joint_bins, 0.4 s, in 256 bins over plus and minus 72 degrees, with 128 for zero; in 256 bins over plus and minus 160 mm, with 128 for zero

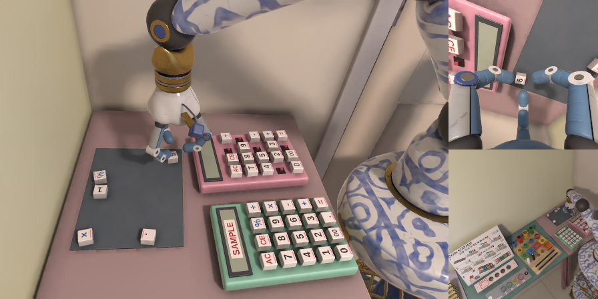R joints -11 40 -34 90 24 59 -23, 555 -103 57, -2 0 -100, 99 -12 -2, 32, tips 0 -24 132, 20 12 133, -21 12 133. Torso joints 517. Base. Camera 561 385 505, -16 -73 -67, -99 11 11

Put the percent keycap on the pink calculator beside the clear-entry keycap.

136 150 136 83 127 146 125 57 128 128 128 128 128 128 128 128 128 128 128 128 128
